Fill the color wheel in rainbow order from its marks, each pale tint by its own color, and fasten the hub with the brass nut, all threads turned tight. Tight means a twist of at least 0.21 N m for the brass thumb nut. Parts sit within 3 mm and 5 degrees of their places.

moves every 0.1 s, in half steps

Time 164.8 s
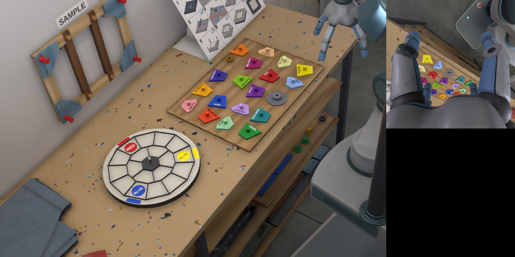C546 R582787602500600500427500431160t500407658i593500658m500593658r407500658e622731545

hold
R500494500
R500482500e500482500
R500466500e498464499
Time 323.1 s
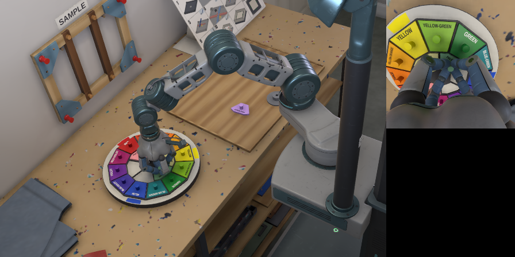C546 R429839528500600500413500451010t500486656i514500656m500515656r486500656e490738541

R500504500
Rt500504498i493499497m500494497r507499497
R500504500500498500500t500505497i492499496m500492496r508499496
Rt500506497i491499495m500491495r510499495
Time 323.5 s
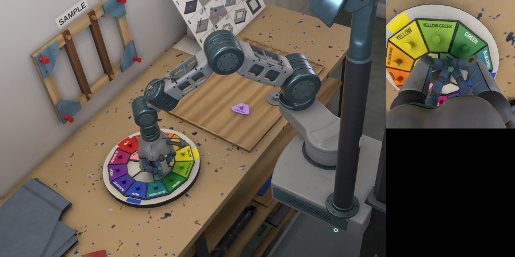C546 R429839528500600500413500450010t500486656i514500656m500515656r486500656e490738541

Ri491499495r510499495
R500502500t500503499i495499498m500496498r505499498
R500500500t500499500i500500501m500501500r499500500
R500494500t500498500i502500500m500502500r497500500
R500486500t500496500i504500500m500504500r496500500
R500472500t500489500i512500500m500511500r489500500
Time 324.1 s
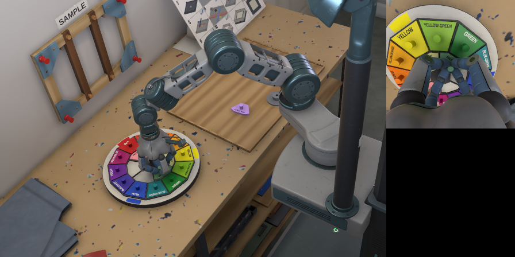C546 R429837528500600500413500450014t500484656i516500656m500517656r483500656e490737541

R501458503t500487501i516500501m500513501r486500501
R508458507t500490501i512500501r489500501
R522466517t500495501
R540480532500498500500
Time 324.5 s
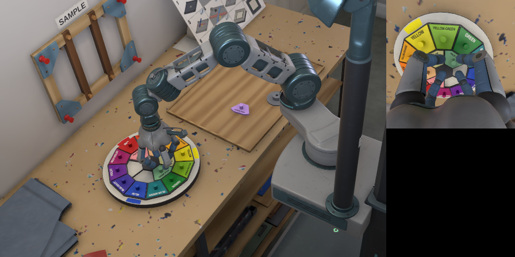C546 R432829530500600500414500450040t500471657i530500658m500530657r470500657e494733543

R562492549500494500500t500499500
R582498566501492498500t500499500
R598500580501490498500
R608500587500488500500
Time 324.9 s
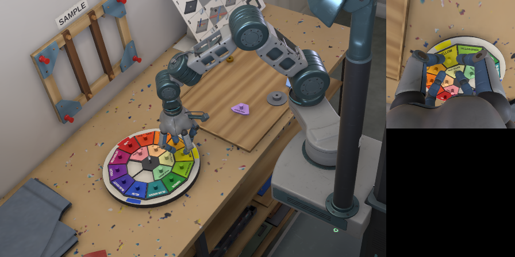C546 R450829545500600500417500444041t500470657i531500658m500530657r470500657e508726550

R612498589500486500500e597476544
R614498589499486497500
R613500591499488497500
R610500590501488498500
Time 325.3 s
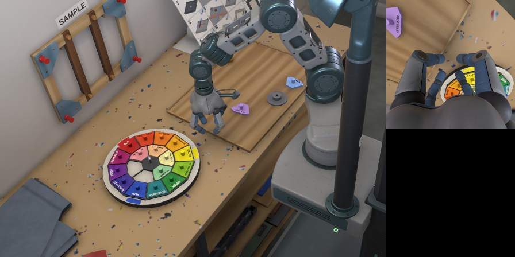C546 R474828564499600500423499436041t500470657i531500658m500530657r470500657e529720559

R612500591501488498500
R612500591501488498500
R612500591501488498500
R610500588501488498500
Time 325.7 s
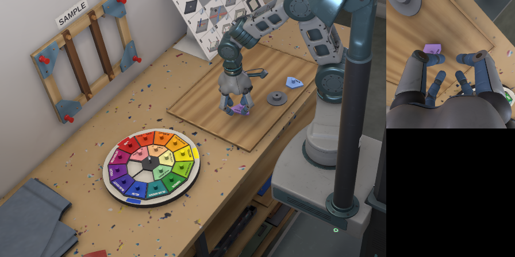C546 R494828581500600500428500430041t500470657i531500658m500530657r470500657e547717564

R612500589500488500500
R612500591500486500500
R612498591501486498500
R610500588501488498500
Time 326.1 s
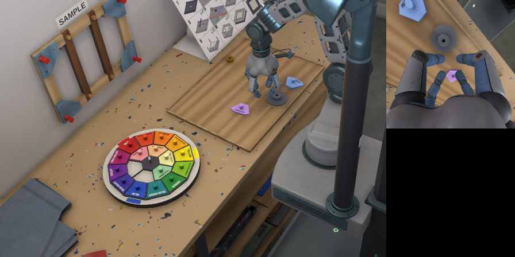C546 R518828600500600499435499424041t500470657i531500658m500530657r470500657e561715567

R610500590503488499500
R603502584502488501500e546512521
R590508573500488500500e538514525
R572516557501490498500
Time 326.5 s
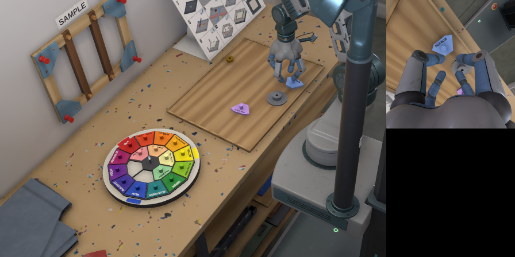C546 R542829619499600499443499418041t500470657i531500658m500530657r470500657e571717572

R548526541503492499500
R528528524
R513524511
R503518503
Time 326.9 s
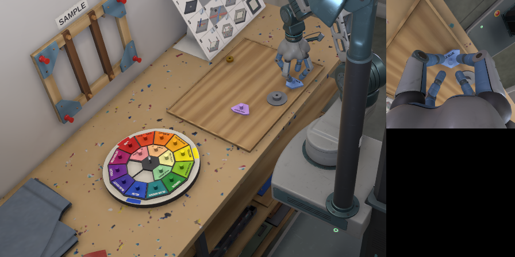C546 R548835623500600500445500416041t500470657i531500658m500530657r470500657e572720577

R500512500
hold
R500500500500500500500
R498500499
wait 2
